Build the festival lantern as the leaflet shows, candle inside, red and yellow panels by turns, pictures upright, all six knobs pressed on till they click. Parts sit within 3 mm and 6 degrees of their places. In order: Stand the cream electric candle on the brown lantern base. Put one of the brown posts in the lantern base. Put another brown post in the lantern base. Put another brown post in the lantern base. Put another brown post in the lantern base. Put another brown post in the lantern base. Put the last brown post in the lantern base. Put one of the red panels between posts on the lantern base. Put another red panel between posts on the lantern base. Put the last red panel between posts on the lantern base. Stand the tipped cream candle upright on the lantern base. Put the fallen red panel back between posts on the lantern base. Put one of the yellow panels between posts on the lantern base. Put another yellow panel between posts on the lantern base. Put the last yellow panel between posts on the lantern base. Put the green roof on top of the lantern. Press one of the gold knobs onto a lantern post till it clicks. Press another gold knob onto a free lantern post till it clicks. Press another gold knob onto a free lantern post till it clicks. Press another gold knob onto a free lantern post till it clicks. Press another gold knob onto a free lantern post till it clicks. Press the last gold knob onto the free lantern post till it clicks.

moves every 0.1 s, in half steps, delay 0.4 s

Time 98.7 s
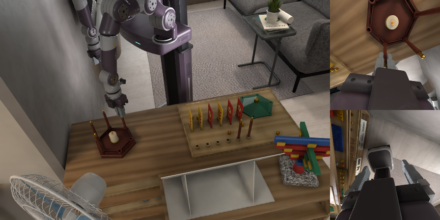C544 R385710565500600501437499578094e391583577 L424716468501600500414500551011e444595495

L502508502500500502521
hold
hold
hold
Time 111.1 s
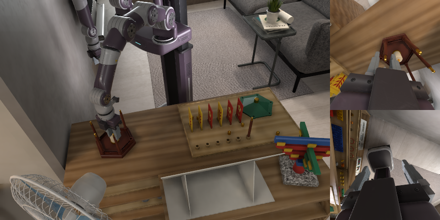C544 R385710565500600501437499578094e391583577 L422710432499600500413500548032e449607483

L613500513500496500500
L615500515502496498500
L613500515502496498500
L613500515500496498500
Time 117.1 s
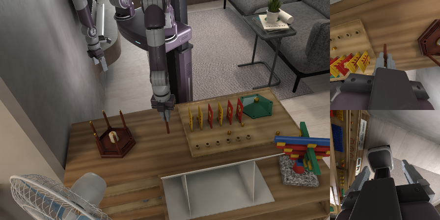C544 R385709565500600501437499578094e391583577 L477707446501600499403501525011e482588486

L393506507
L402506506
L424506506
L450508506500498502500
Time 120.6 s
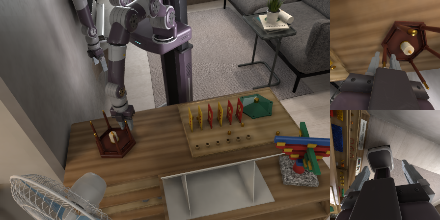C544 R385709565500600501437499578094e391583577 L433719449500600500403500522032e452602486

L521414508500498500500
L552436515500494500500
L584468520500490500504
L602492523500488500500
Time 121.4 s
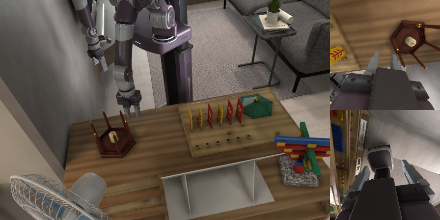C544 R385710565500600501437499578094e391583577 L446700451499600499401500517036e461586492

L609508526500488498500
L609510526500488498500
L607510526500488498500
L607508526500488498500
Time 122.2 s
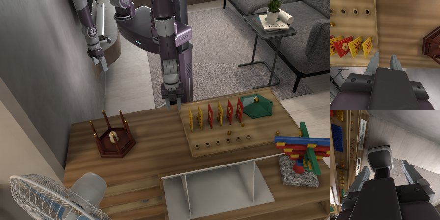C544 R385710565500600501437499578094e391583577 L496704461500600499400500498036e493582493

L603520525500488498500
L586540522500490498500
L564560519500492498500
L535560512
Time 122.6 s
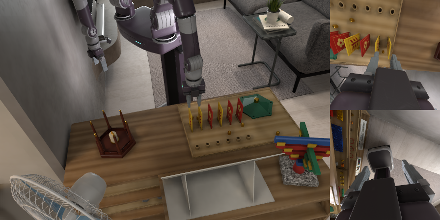C544 R385709565500600501437499578094e391583577 L519706465499600499401499489036e508584496

L511546508
L501524504
hold
hold
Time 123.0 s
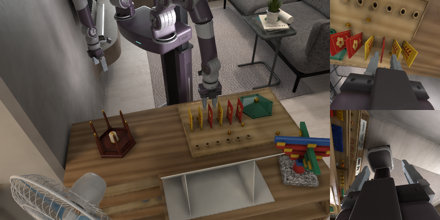C544 R385709565500600501437499578094e391583577 L533715468499600500401499483036e518591495

hold
L503500505
L505500505500498500464
hold
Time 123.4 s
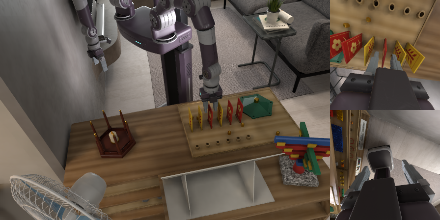C544 R385710565500600501437499578094e391583577 L533719468500600500401500483036e520596493

hold
hold
L501500504
hold
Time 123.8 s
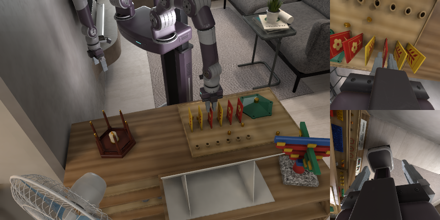C544 R385709565500600501437499578094e391583577 L534719468500600500402500482003e520596494

hold
L501480504
L501458504
L501430504
L499408504
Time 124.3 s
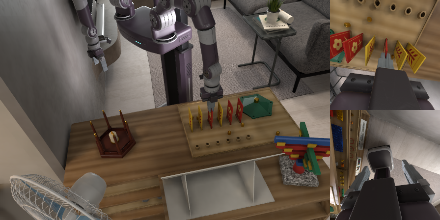C544 R385710565500600501437499578094e391583577 L534719468500600500402500482003e520596494

L495396503
L489396506502500500500
L468404511502498500500
L443420515502496500500
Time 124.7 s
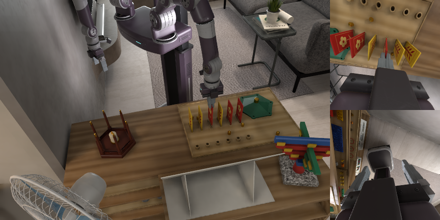C544 R385709565500600501437499578094e391583577 L534708469500600499402500482003e517585499

L420440519502494502500
L406456519500494502500
L398470518500494502500
L396480513502492502500
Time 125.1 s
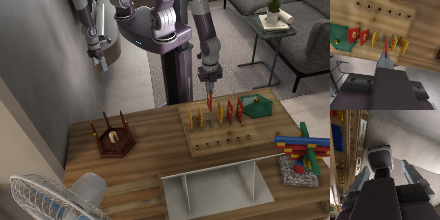C544 R385709565500600501437499578094e391583577 L529687470501600499402501481003e506570510

L395486509502492502500
L392490507499492504500
L392492503499492504500
L393492499500492502500
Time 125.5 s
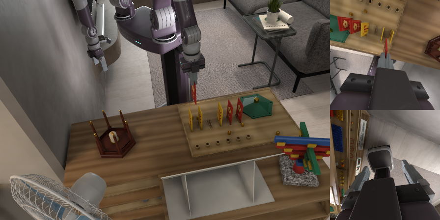C544 R385710565500600501437499578094e391583577 L511679472502600499403501477003e497565516

L392492492500494502500
L392494488499494504500
L393494483499492504500
L394496479500492502500
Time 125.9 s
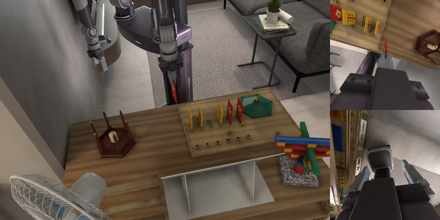C544 R385709565500600501437499578094e391583577 L488676473501600500404501471003e486562519

L394498477500492502500
L397500473499492504500
L398506469499492504500
L400514465500494502500
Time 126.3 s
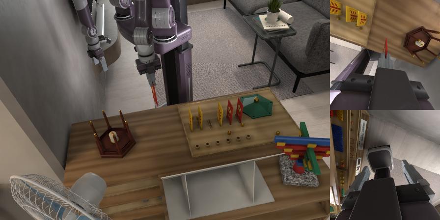C544 R385709565500600501437499578094e391583577 L462674469501600500406501465003e474564516

L410530465498494502500
L430550472498494502500
L460576487
L486598500
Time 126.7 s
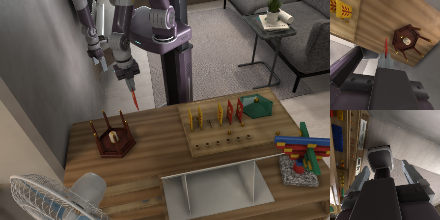C544 R385709565500600501437499578094e391583577 L440675462501600501409501460003e462570509

L497602504
L501594506
L501572506
L501552506
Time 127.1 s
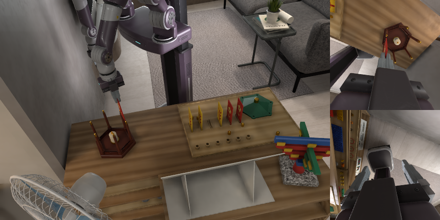C544 R385710565500600501437499578094e391583577 L428688457501600501410502457003e454581500

L499534504
L501522504
L501514504
L499508504
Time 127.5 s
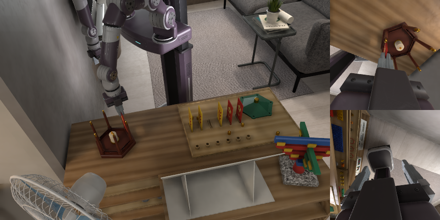C544 R385709565500600501437499578094e391583577 L428706457501600500410501457003e450592494

hold
L501500504
hold
hold
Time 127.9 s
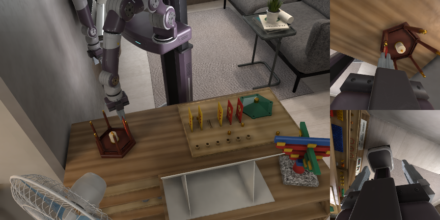C544 R385709565500600501437499578094e391583577 L428710457501600500410501457003e449594493

L503498505498500502500
L507498505496500501500
L507498505
L505500505
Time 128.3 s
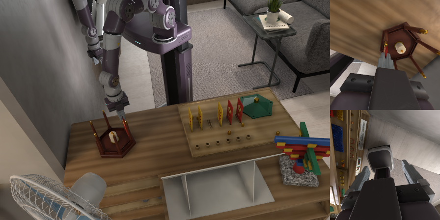C544 R385709565500600501437499578094e391583577 L428711457501600500410501457003e449594493

L503506505
L501514504
L501516504
L501516504498502500500
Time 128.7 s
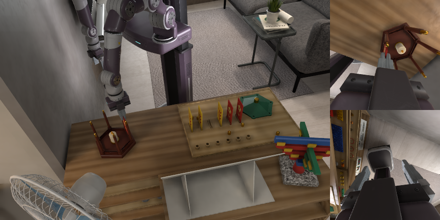C544 R385709565500600501437499578094e391583577 L429710457500600498410499457003e450593493

hold
L502516502
hold
hold
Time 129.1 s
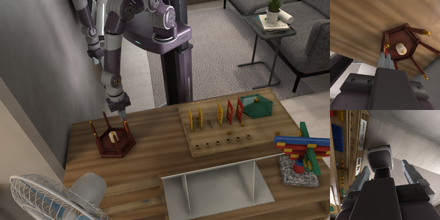C544 R385709566500600501437499578094e391583577 L429712457500600497410499457003e449595493

L503506505
L503496505
L500492502
L498490502
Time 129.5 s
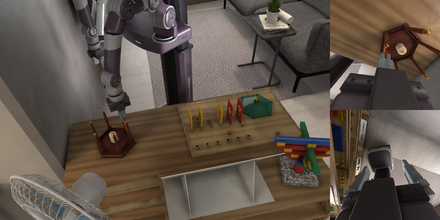C544 R385710566500600501437499578094e391583577 L429712457500600498410499457003e449595493

L495492503
L496494501
hold
L500500502
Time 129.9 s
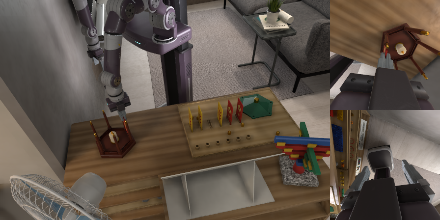C544 R385710565500600501437499578094e391583577 L429711457500600498410499457003e450594493

hold
hold
L505500509502498500500
L506500511504498501500
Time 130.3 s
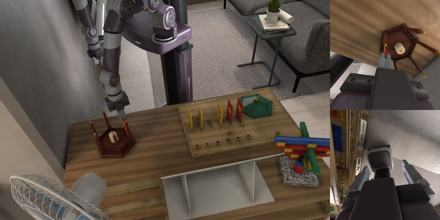C544 R385709565500600501437499578094e391583577 L428710456500600498409499457003e449594493

L506500511
hold
L501508506
L501514504
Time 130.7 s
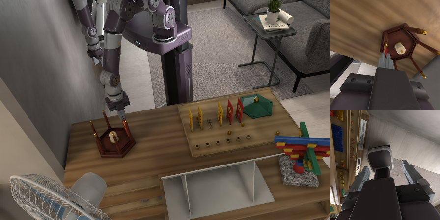C544 R385709565500600501437499578094e391583577 L429710457500600499410500457003e450594493

L501518504
L501516504
hold
L501502504
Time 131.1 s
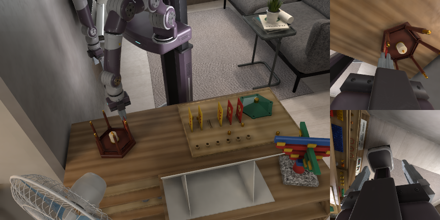C544 R385709565500600501437499578094e391583577 L429712458500600500410500457003e450594493

hold
hold
L501506504
L501512504
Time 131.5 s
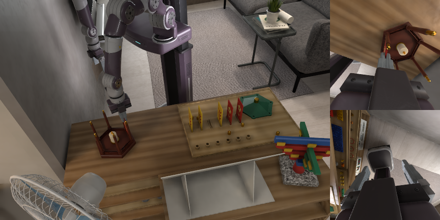C544 R385709565500600501437499578094e391583577 L429714458500600500410500457003e449596492

L502510502
L500506502500500500515
L499502504500500500507
hold
L501500504
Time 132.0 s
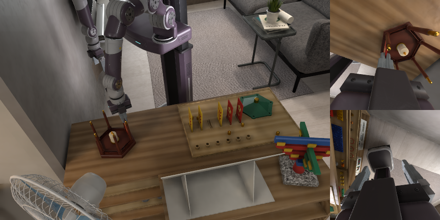C544 R385709565500600501437499578094e391583577 L429716458500600500410500457003e449598491

hold
hold
hold
L501498504500500500526
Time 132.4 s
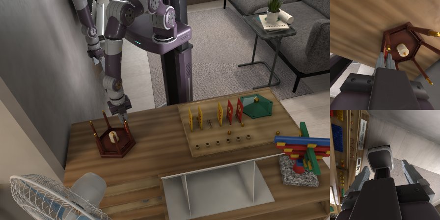C544 R385709565500600501437499578094e391583577 L429717458500600500410500457010e449598491

hold
hold
hold
hold
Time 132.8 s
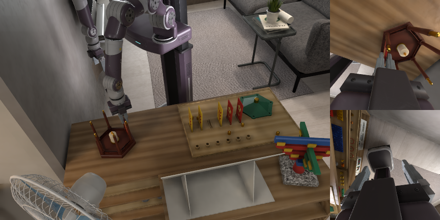C544 R385709565500600501437499578094e391583577 L429716458500600500410500457011e449598491

hold
L499480504
L503456505
L525436506
L551430510500502498500
L579448513500504498500
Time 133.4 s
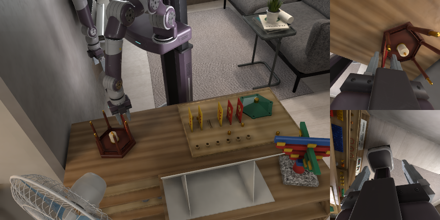C544 R385710565500600501437499578094e391583577 L429716458500600500410500457036e449597492

L599474514500506500500
L607492516502506500500
L609502518502506498500
L609506518500508498500
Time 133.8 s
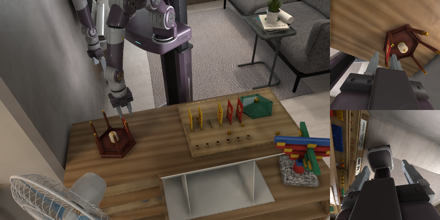C544 R385710565500600501437499578094e391583577 L436703459500600500409499458036e458585496

L608508520500508498500
L611508518500506498500
L609506518500506498500
L609506518500506498500
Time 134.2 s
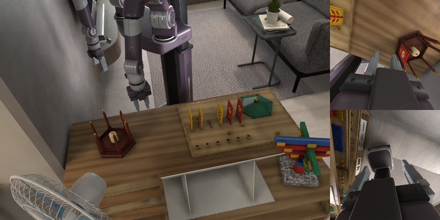C544 R385709565500600501437499578094e391583577 L459701461499600500407499462036e471581496

L609508518500506498500
L609508518498506498500
L609506516498506498500
L609506518500506498500
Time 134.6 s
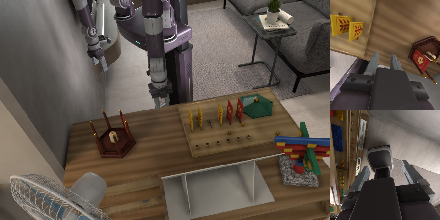C544 R385709565500600501437499578094e391583577 L480702464499600500406499467036e482580495

L609508518500506498500
L611508516500506498500
L611508518500508498500
L609508516501508496500
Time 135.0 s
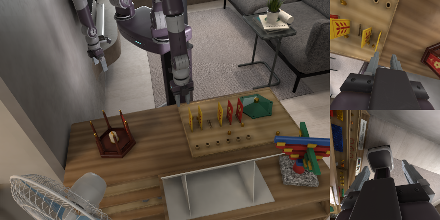C544 R385709565500600501437499578094e391583577 L506704466499600500404499472036e502582497

L609508518501506496500
L609514518500506498500
L605522517500506498500
L587540514500504498500
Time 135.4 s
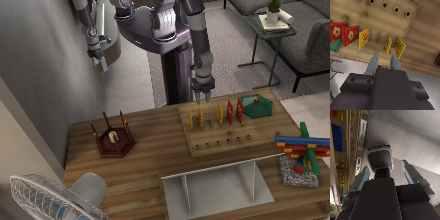C544 R385709565500600501437499578094e391583577 L530705469499600500403499477036e516585500

L563556512498504498500
L535554508498502498500
L512542504
L501524504
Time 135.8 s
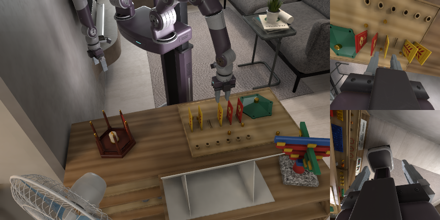C544 R385710565500600501437499578094e391583577 L550708472499600500402499481036e526590502

hold
hold
hold
L499500504500500500464
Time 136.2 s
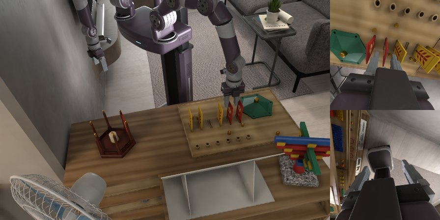C544 R385709565500600501437499578094e391583577 L558719473500600500402500483036e534601501

hold
hold
hold
hold
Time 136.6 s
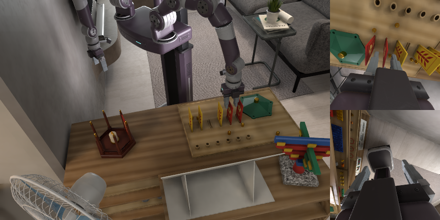C544 R385710565500600501437499578094e391583577 L558719473500600500402500482036e534601501

hold
L501484504
L501462504
L500434502
L496410501
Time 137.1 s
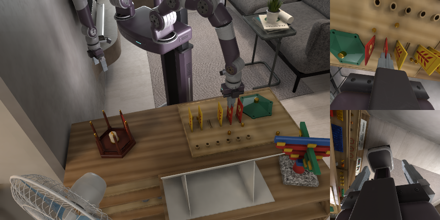C544 R385710565500600501437499578094e391583577 L558719473500600500402500483003e534601501

L492398501
L486394498500502500500
L473396493502506502500
L457406489502508502500
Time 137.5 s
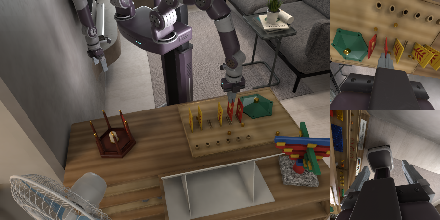C544 R385709565500600501437499578094e391583577 L558709473501600499402501483003e531594503

L434434483500510502500
L411460477500512502500
L399480475502514502500
L394490477500514502500
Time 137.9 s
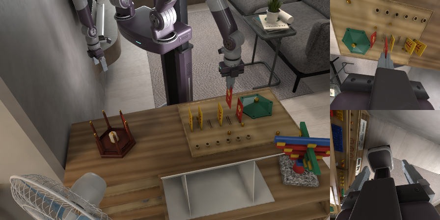C544 R385710565500600501437499578094e391583577 L552684471501600500401501486003e519576510

L394492479500514502500
L394492481500516502500
L391492482500516502500
L391492484500516502500
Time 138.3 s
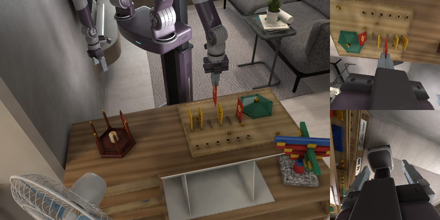C544 R385710565500600501437499578094e391583577 L531678465501600500400501495003e507570510

L391492486499516504500
L391494486499514504500
L390494488500514502500
L390492492500516502500
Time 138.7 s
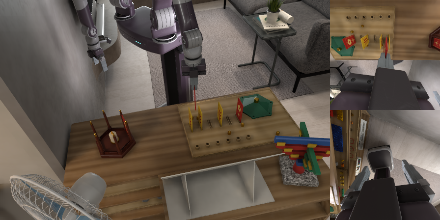C544 R385709565500600501437499578094e391583577 L508676460502600500400502507003e495567510

L390492494500516502500
L390492494500514502500
L389492496499514504500
L389492500499516504500
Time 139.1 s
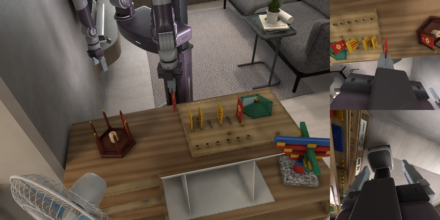C544 R385709565500600501437499578094e391583577 L488675458501600500401501516003e487567509

L388492502500516502500
L390494504500516502500
L390494504500516502500
L390494506500514502500
